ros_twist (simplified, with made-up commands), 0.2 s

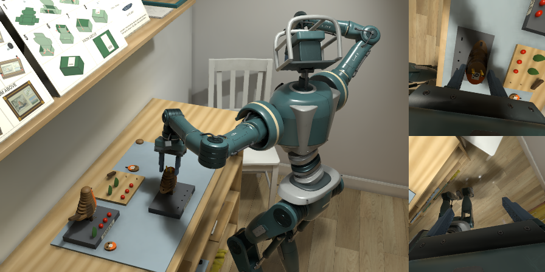R 287 -302 1187, 0 0 -100, 0 -100 0, 110. L 237 486 990, -11 19 -98, 87 50 0, 49. Base. Camera -827 1312 1979, 62 -58 -53, -68 -74 2

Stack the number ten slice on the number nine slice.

right_twist: {linear: {x: 0.000, y: 0.000, z: 0.000}, angular: {x: 0.00, y: 0.00, z: 0.00}}
right_gripper: {position: 0.110}
left_twist: {linear: {x: 0.015, y: 0.003, z: 0.129}, angular: {x: -0.04, y: 0.00, z: -0.09}}
left_gripper: {position: 0.052}
cmd_vel: {linear: {x: 0.000, y: 0.000}, angular: {z: 0.00}}
